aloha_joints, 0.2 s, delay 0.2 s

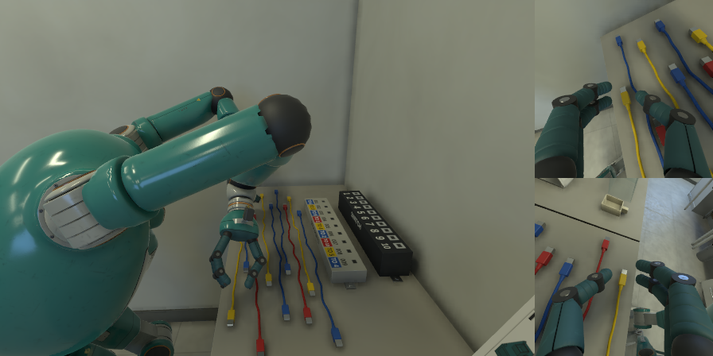R joints 141 47 -115 125 118 -100 -91, 317 -226 82, -25 -74 -63, -95 5 31, 32, tips 0 -25 146, 12 24 146, -12 24 146. L joints 139 47 -119 122 -93 101 56, 446 241 60, 21 75 -63, 80 -51 -33, 32, tips 0 25 146, 12 -24 147, -12 -24 147. Torso joints 354. Base. Camera 226 -723 479, 29 90 -33, 95 -31 -1
[2.432, 0.814, -2.075, 2.127, -1.620, 1.755, 0.984, 0.26, 0.000, 0.025, 0.146, 0.012, -0.024, 0.147, -0.012, -0.024, 0.147, 2.452, 0.815, -1.999, 2.189, 2.063, -1.750, -1.583, 0.26, 0.000, -0.025, 0.146, 0.012, 0.024, 0.146, -0.012, 0.024, 0.146, 0.354, 0.000, 0.000, 0.000]

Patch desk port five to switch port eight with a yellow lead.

[2.432, 0.814, -2.075, 2.127, -1.620, 1.755, 0.984, 0.26, 0.000, 0.025, 0.146, 0.012, -0.025, 0.147, -0.012, -0.025, 0.147, 2.410, 0.784, -2.007, 2.190, 2.024, -1.747, -1.609, 0.26, 0.000, -0.025, 0.146, 0.012, 0.025, 0.147, -0.012, 0.025, 0.147, 0.354, 0.000, 0.000, 0.000]
